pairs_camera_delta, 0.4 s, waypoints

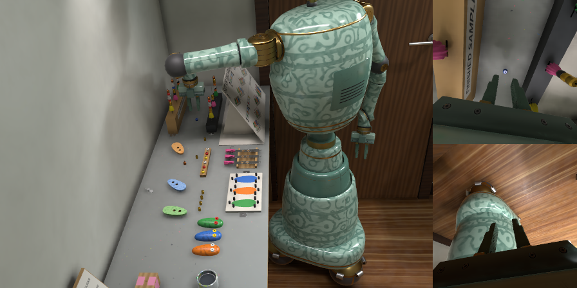R 732 61 2239, -2 97 24, 93 11 -36, 30. L -100 -166 2028, 11 82 56, 99 -3 -15, 26. Base. Camera 1866, -11 -82 -56

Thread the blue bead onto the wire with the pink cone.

R: position x=+0 y=+0 z=+0 | L: position x=+7 y=+45 z=+32 | base forward=+0 left=+0 turn_left=+0.0
